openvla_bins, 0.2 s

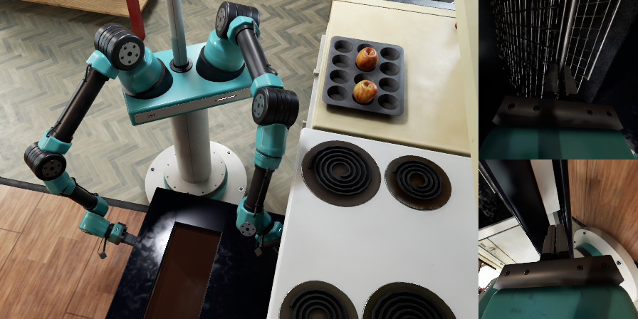R -442 344 1820, 87 42 25, -44 45 78, 0. L 156 308 1467, 63 74 25, -64 32 70, 8. Camera 1987, 2 -58 -82

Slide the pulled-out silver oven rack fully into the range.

128 128 128 128 128 128 14 134 130 127 128 128 128 0
